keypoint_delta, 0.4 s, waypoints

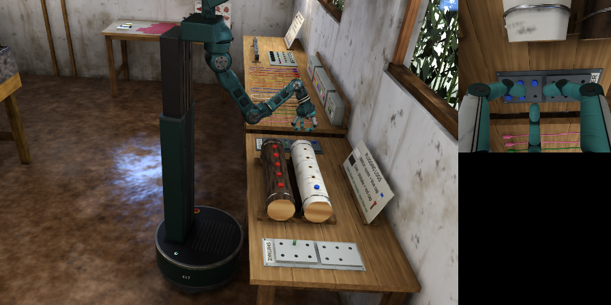R 428 918 1785, 0 100 -1, -84 1 55, 32, tips 0 -24 136, 21 12 136, -21 12 136. Base. Camera 1063, 2 51 86, 100 -5 0

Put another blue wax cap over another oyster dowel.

R503579543496500505504500499t500500500i500500500m501500500 B500500500
